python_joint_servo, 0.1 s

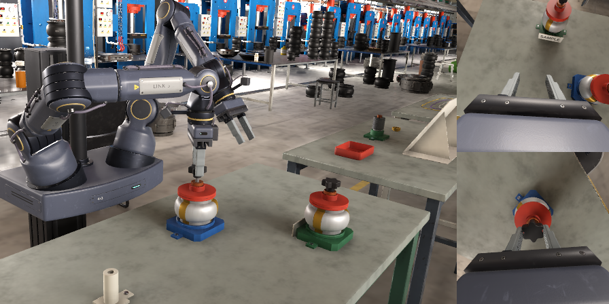R joints 5 57 64 81 -61 92 -166, 486 -11 169, 0 -1 -100, -75 66 0, 42. L joints 35 2 42 124 -57 30 -129, 458 241 200, 60 6 -80, 10 -99 0, 55. Torso joints 519. Base. Camera 1200 -877 554, -56 78 -29, 80 60 6
right.servo_j([0.092, 1.000, 1.120, 1.407, -1.072, 1.609, -2.893])
right.gripper.move(0.042)
left.servo_j([0.612, 0.034, 0.740, 2.160, -1.002, 0.521, -2.253])
left.gripper.move(0.055)
torso.move(0.519)
base.move(0.000, 0.000, 0.000)

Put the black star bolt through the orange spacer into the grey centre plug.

right.servo_j([0.098, 1.009, 1.117, 1.413, -1.072, 1.599, -2.901])
right.gripper.move(0.030)
left.servo_j([0.612, 0.033, 0.740, 2.160, -1.001, 0.521, -2.254])
